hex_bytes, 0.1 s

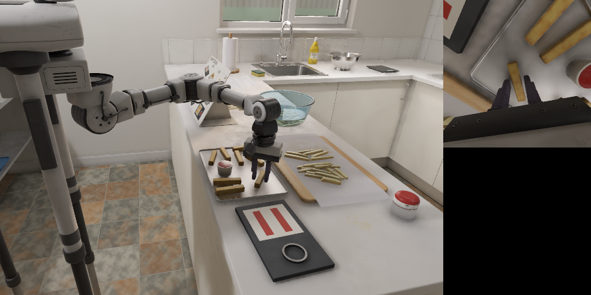R 137 519 839, 0 100 0, -94 0 35, 29. Base. Camera 542, 1 45 89, 100 -3 0

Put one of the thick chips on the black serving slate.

800800800800800800C37800800800
